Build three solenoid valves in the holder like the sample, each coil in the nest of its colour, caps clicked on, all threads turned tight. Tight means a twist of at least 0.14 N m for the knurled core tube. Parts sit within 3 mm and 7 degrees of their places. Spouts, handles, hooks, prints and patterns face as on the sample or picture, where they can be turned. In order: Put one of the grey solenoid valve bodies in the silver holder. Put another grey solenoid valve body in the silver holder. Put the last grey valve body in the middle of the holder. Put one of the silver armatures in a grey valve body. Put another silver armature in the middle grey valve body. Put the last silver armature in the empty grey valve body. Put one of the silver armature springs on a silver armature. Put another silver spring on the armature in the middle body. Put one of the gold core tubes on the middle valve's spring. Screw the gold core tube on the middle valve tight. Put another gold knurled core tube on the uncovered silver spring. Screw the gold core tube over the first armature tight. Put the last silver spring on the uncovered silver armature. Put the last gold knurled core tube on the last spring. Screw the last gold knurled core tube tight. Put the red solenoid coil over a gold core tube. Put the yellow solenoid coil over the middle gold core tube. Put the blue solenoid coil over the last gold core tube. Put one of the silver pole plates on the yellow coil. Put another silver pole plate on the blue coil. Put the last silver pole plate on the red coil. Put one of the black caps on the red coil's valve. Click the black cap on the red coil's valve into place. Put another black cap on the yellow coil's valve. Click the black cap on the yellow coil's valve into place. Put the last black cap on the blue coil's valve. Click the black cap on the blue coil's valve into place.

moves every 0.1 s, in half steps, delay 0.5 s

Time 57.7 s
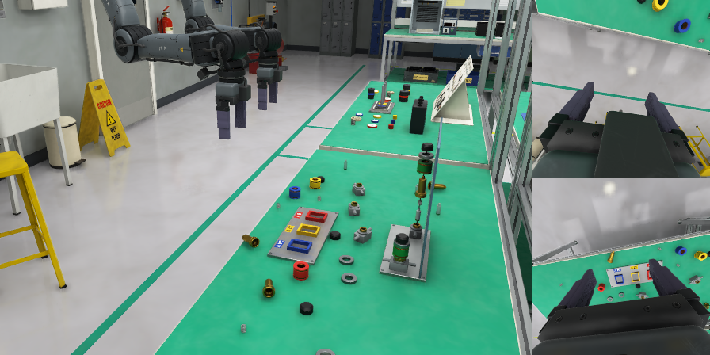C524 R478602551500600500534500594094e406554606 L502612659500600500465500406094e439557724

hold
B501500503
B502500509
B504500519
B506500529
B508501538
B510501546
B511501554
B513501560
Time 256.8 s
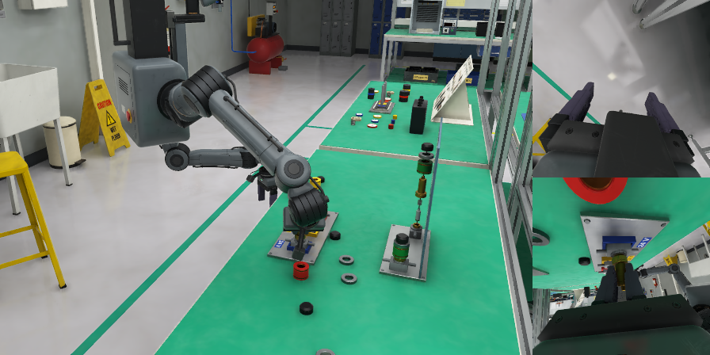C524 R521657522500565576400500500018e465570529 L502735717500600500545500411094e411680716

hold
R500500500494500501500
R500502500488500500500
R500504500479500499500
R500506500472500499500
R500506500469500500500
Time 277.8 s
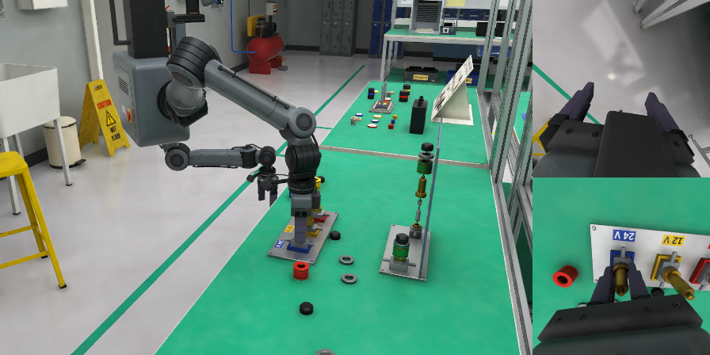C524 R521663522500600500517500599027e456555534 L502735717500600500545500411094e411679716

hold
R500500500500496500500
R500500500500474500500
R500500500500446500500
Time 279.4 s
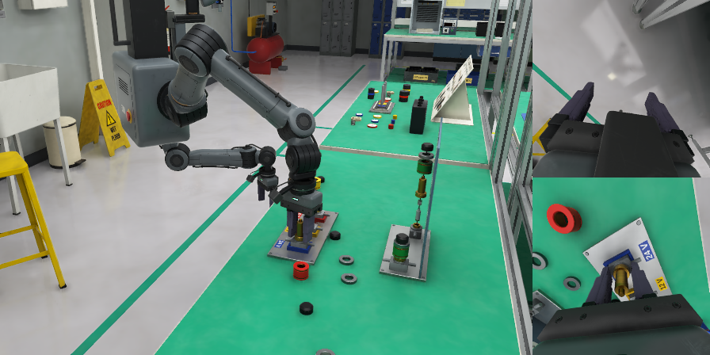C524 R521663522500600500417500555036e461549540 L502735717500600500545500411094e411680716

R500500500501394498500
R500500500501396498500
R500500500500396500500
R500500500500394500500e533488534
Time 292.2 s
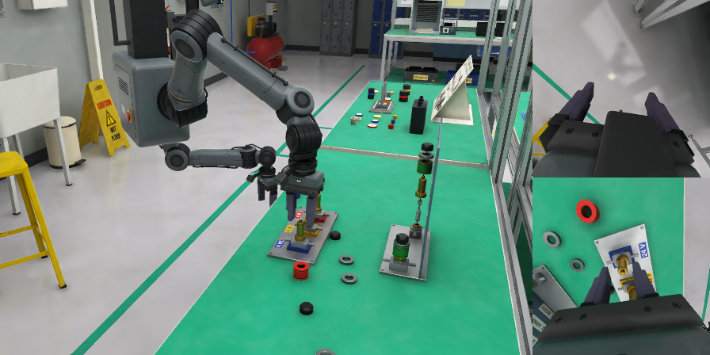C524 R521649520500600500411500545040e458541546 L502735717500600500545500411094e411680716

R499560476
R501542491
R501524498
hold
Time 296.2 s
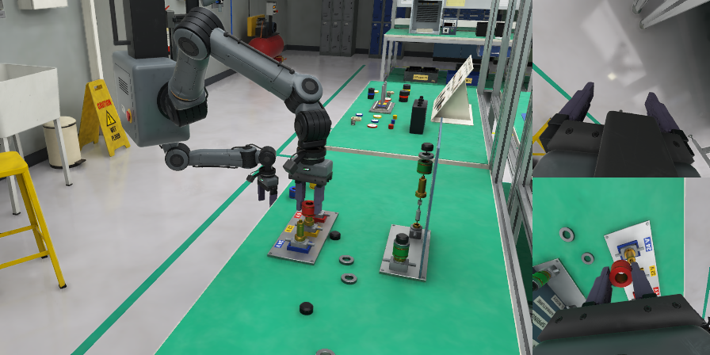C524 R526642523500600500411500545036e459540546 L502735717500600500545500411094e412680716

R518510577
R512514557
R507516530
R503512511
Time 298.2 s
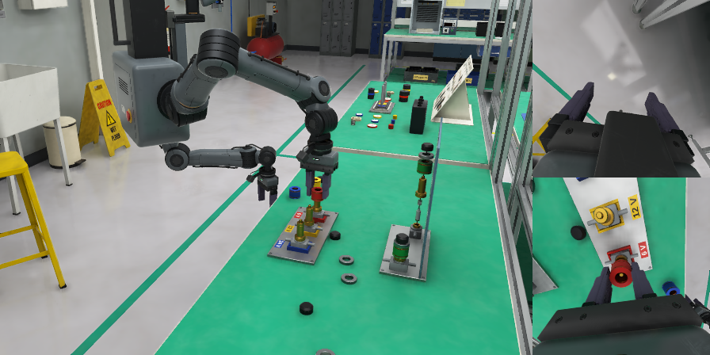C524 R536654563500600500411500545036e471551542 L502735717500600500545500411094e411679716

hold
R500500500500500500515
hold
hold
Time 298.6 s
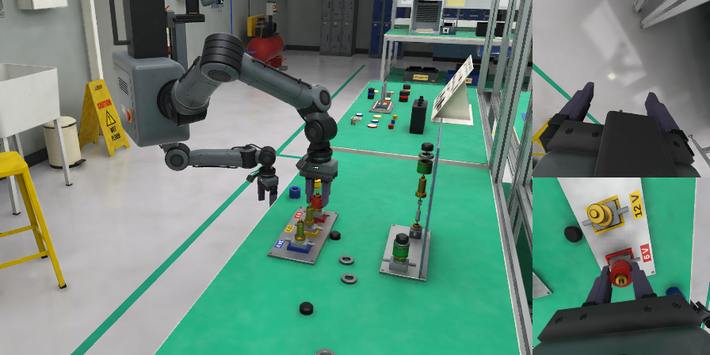C524 R536659564500600500411500545036e473553542 L502735717500600500545500411094e411679716

hold
hold
hold
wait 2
R500484500
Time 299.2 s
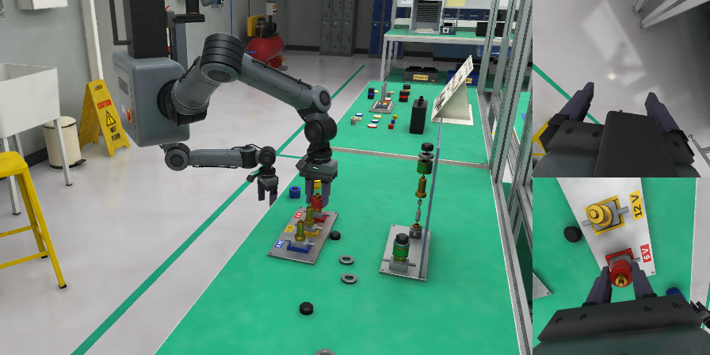C524 R536659564500600500411500545042e473553542 L502735717500600500545500411094e412679716

R500464500
R501448506
R502442520500500500504
R504456551
R507478584
R508494601e542496531
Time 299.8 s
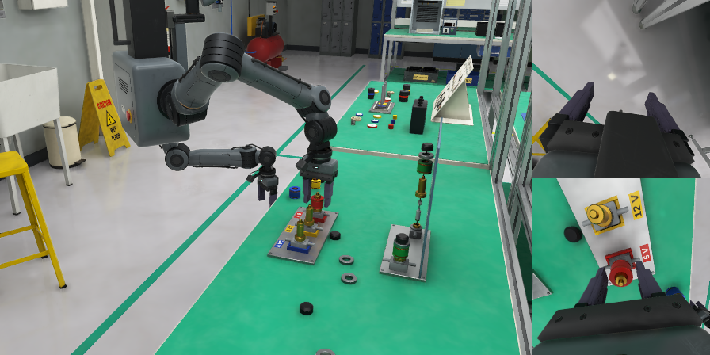C524 R536658564500600500411500545051e473553542 L502735717500600500545500411094e411679716

R509498607e550494538
R508500608e551492543
R509500607
R508508606
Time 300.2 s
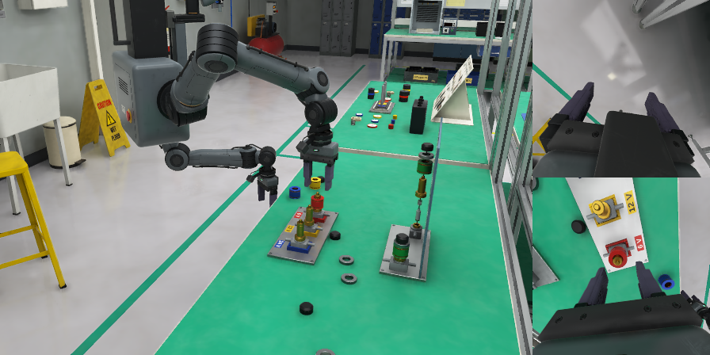C524 R536647569500600500411500545051e471548544 L502735717500600500545500411094e411679716

R508516606
R507532599
R509548585e561524549
R505556557e553536532
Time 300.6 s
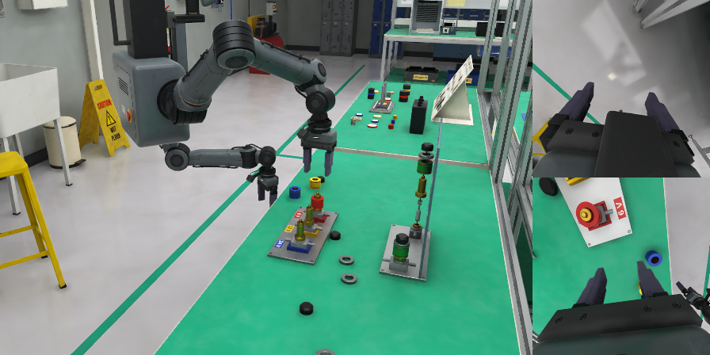C524 R538646592500600500411500545055e481546552 L502735717500600500545500411094e412680716

R502554527
R502538508
R502522501
hold
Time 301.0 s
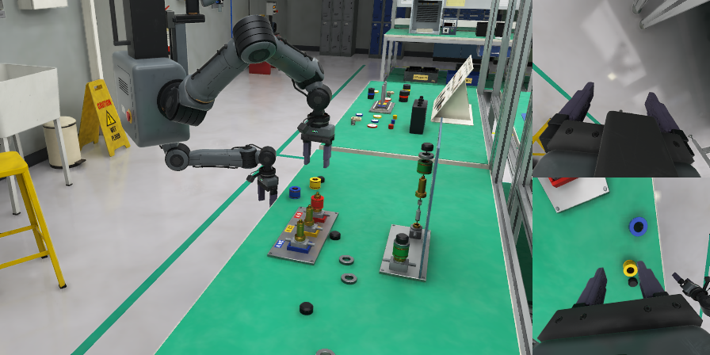C524 R540650615500600499411500545055e493546566 L502735717500600500545500411094e412680716

hold
hold
hold
R500512500
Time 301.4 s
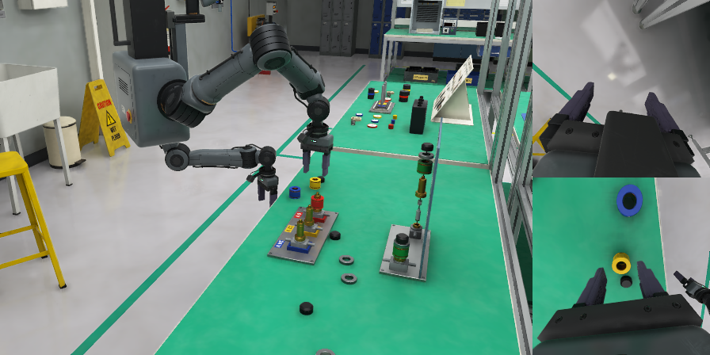C524 R541661623500600500411500545055e502551572 L502735717500600500545500411094e412680716

R500524500
R500530500
R500530500
R500526500
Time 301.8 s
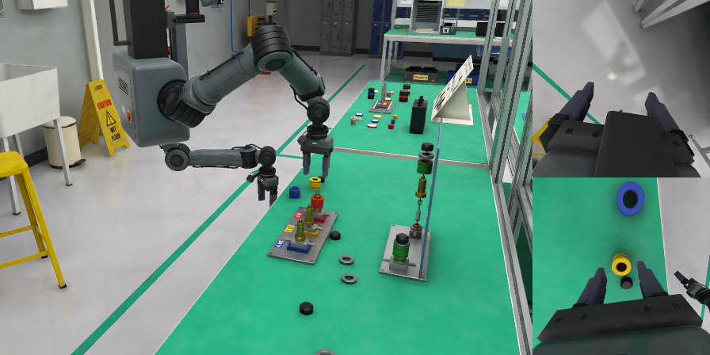C524 R541662623500600500411500545055e503552572 L502735717500600500545500411094e411680716

R500518500
R500510500
hold
hold
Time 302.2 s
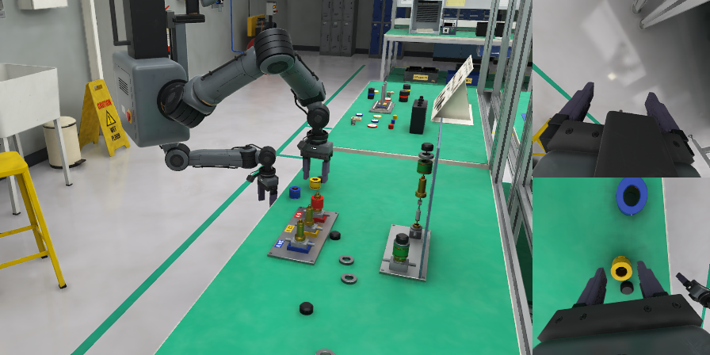C524 R541667623500600500411500545055e504554572 L502735717500600500545500411094e412680716

R500500500500500500470
hold
hold
hold
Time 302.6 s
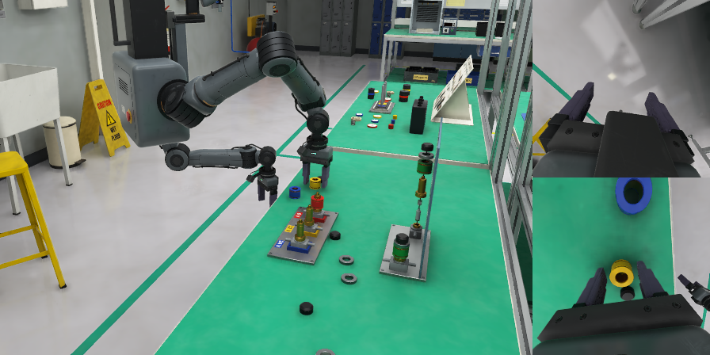C524 R541670623500600500411500545055e506556573 L502735717500600500545500411094e411680716

hold
hold
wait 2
R500484500
R499464497
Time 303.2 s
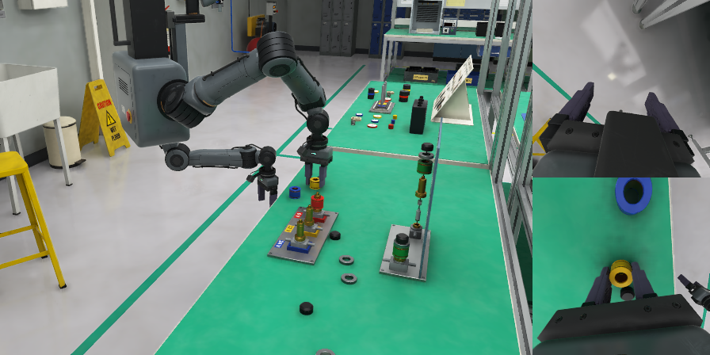C524 R541670623500600500411500545036e506556573 L502735717500600500545500411094e411680716

R499442490
R498424480
R495418462
R491424443
R488440424
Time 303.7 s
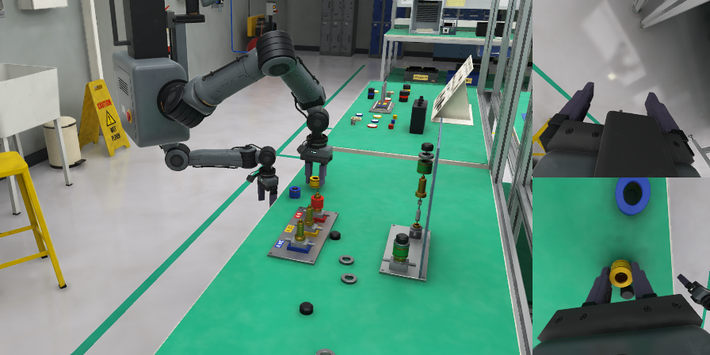C524 R541668623500600500411500545036e506555573 L502735717500600500545500411094e412680716

R486454412
R486470404
R485482402
R485490399e444512449
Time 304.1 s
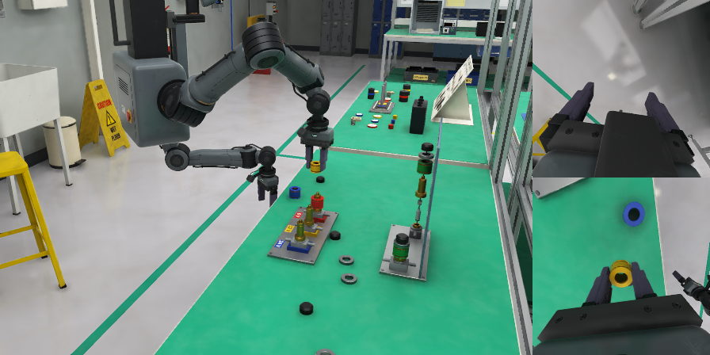C524 R540652617500600500411500545036e497550566 L502735717500600500545500411094e412680716

R484496396e444508458
R486498397e442496472
R485500399e444490480
R485500399e448490485
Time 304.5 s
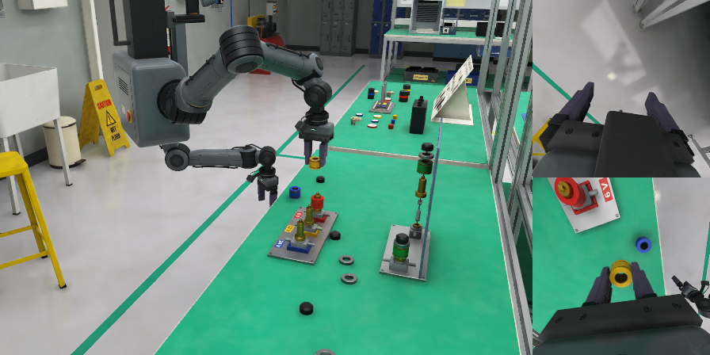C524 R537643597500600501411500545036e484550552 L502735717500600500545500411094e411680716

R485500399
R486500400
R486502404
R489508423
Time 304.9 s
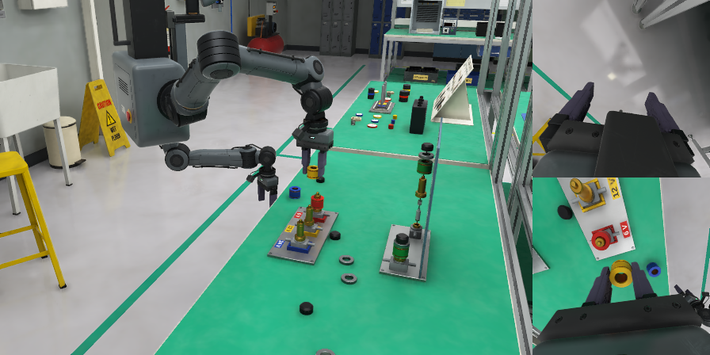C524 R533642575500600501411500545036e471552542 L502735717500600500545500411094e411680716

R493514446
R496514472
R499512490
R500508500
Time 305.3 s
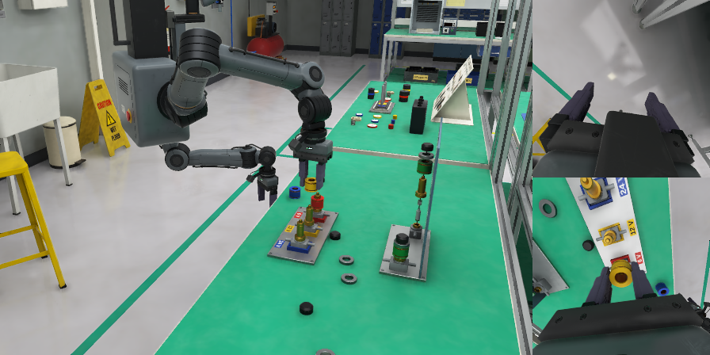C524 R530642553500600501411500545036e460550539 L502735717500600500545500411094e412680716

hold
hold
hold
R500510500
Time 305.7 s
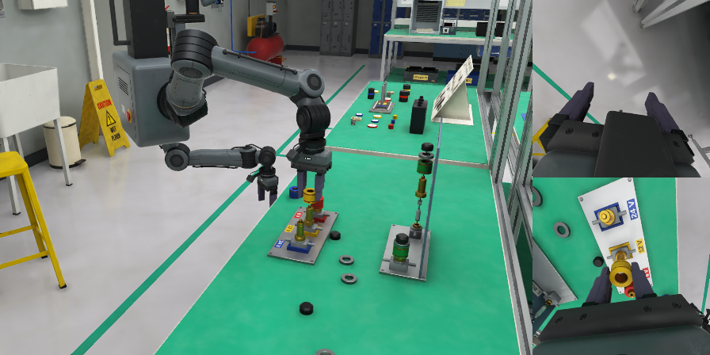C524 R528645543500600500411500545036e457550538 L502735717500600500545500411094e411680716

R500520500
R500522500
R500518500
R500520500
R500524500
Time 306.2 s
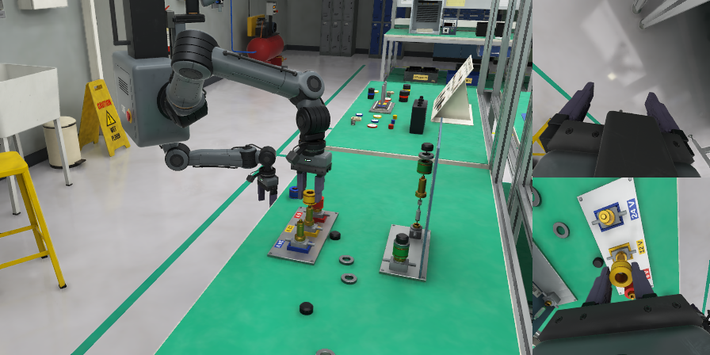C524 R528646543500600500411500545036e457551537 L502735717500600500545500411094e411680716

R502530501
R500534500
R501528498
R501518498
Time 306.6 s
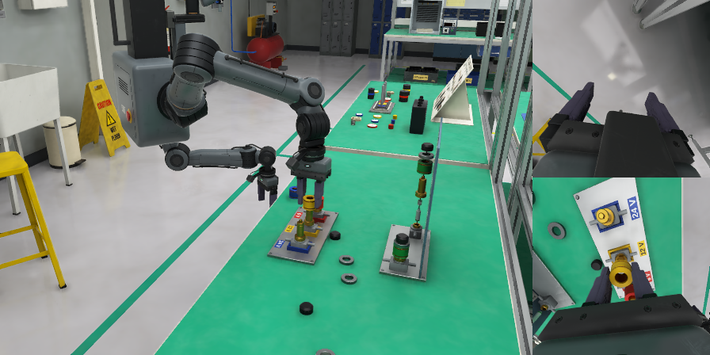C524 R528650543500600500411500545036e459553536 L502735717500600500545500411094e411680716

R500508500
hold
hold
hold
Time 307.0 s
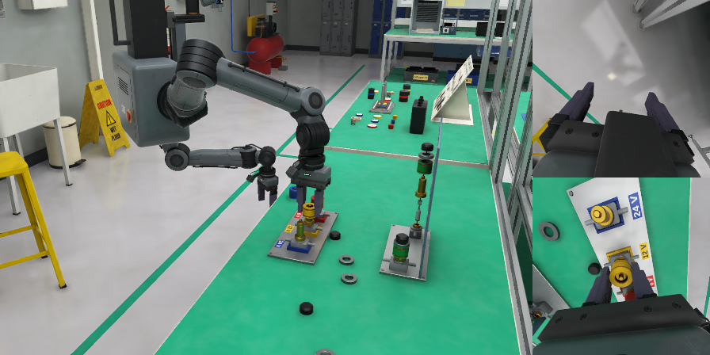C524 R528657543500600500411500545036e460556535 L502735717500600500545500411094e411680716

R500500500500500500514
hold
hold
hold
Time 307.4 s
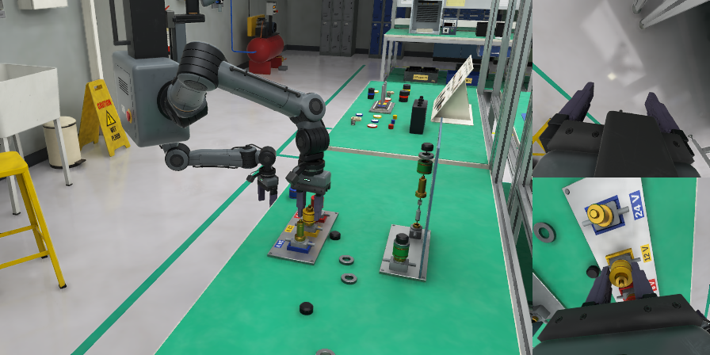C524 R528659543500600500411500545036e461557534 L502735717500600500545500411094e411680716

hold
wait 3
R500484500
R499464502
R499446509
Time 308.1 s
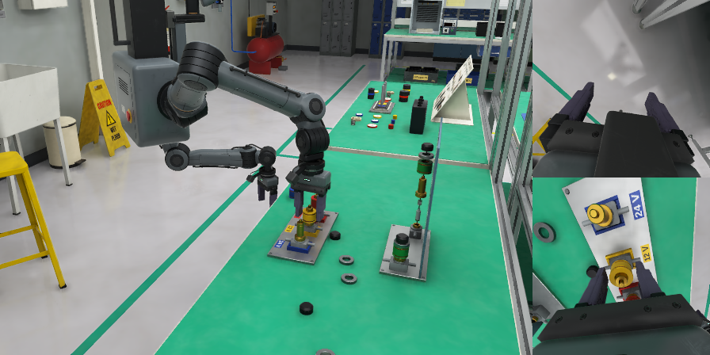C524 R528659543500600500411500545050e461557534 L502735717500600500545500411094e411680716

R499440521500500500504
R495456553
R491480586e506492509
R490494604e519500507
R490498609e528506503
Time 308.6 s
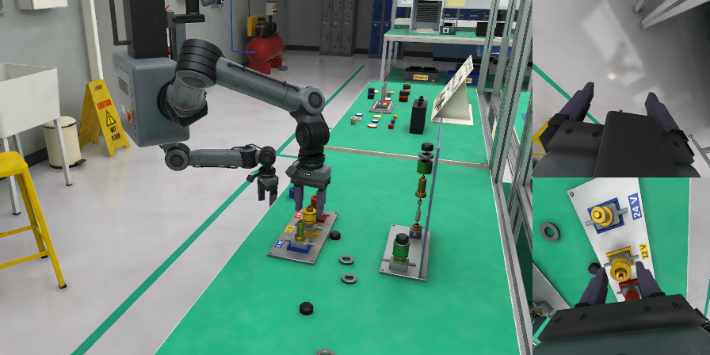C524 R528654543500600500411500545050e460555535 L502735717500600500545500411094e411680716

R490500609e539510505
R490502609e547514508
R490508609502500501500e556514516
R491514607e564510523
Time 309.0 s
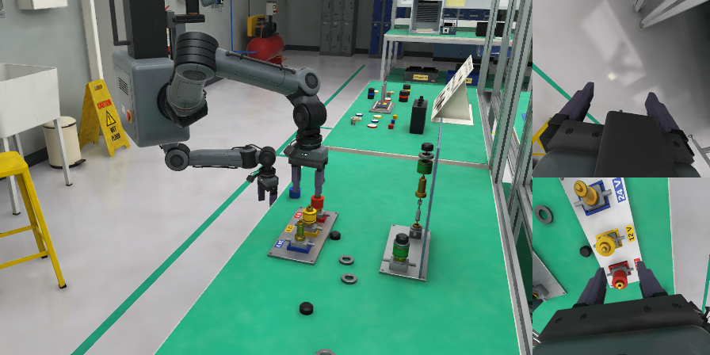C524 R527646557500600499411501545054e458552537 L502735717500600500545500411094e412680716

R491532602e570510531
R492548589e571510537
R494556560
R496556533
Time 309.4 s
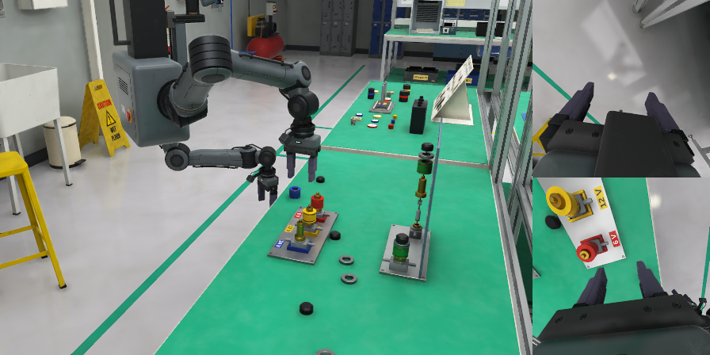C524 R525646581500600499411501545054e467553538 L502735717500600500545500411094e412680716

R499542513
R501522503
R503508499
hold
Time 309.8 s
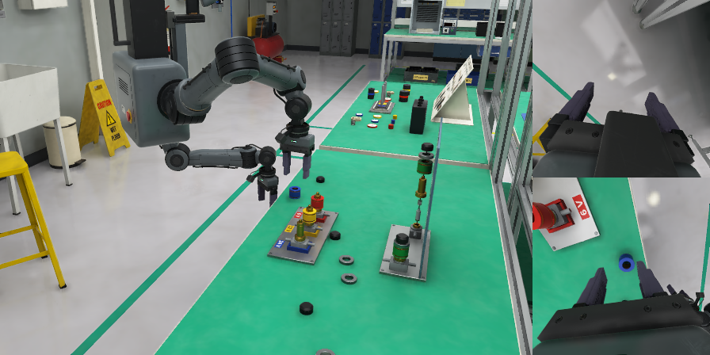C524 R523654602500600499411500545054e482555545 L502735717500600500545500411094e412680716

R500500500
hold
R500502500
R500510500
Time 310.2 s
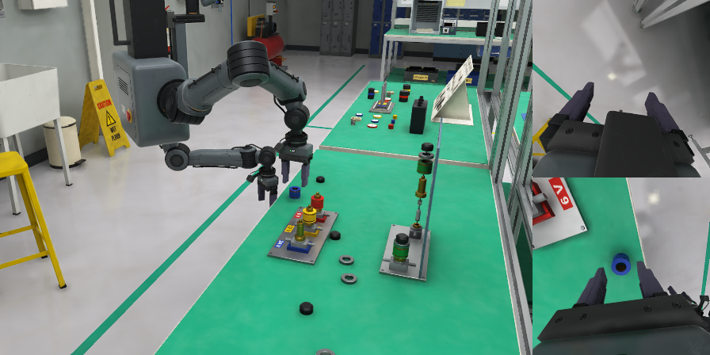C524 R523662605500600500411500546054e488558548 L502735717500600500545500411094e412680716

R500522500
R500530500
R500532500
R500526500
R500518500
hold
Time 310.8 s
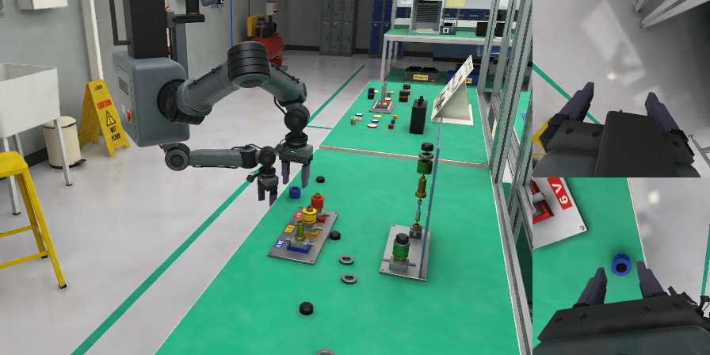C524 R523663605500600500411500545054e489559548 L502735717500600500545500411094e411680716

hold
R500500500500500500470
hold
hold
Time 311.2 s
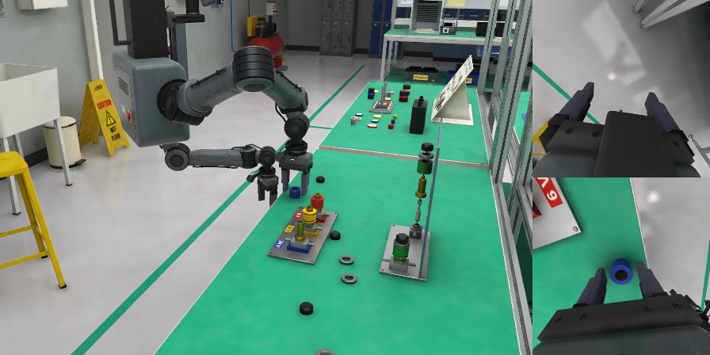C524 R523669605500600500411500545054e492561549 L502735717500600500545500411094e411680716

hold
hold
hold
hold
hold
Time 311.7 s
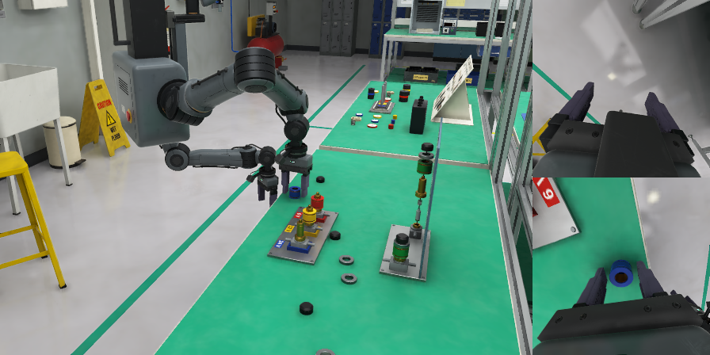C524 R523670605500600500411500545054e492562549 L502735717500600500545500411094e411680716

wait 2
R500484500
R499466497
R501442491
R501422479
R500416458e436476470
